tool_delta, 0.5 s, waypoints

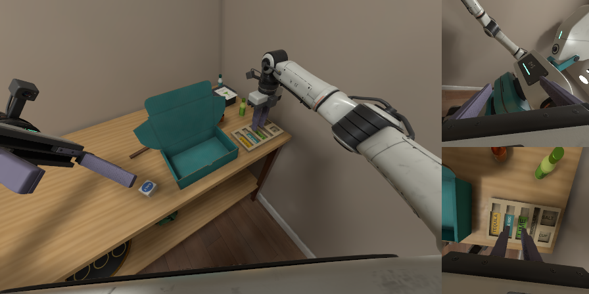R 163 438 491, 0 100 0, 84 0 55, 30. L -184 191 101, 92 7 -38, -12 -89 -45, 128. Base. Head -4 50. Camera 508, 0 77 64, 100 0 0

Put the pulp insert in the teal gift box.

R500499553499500500500 L500500500 B500500500
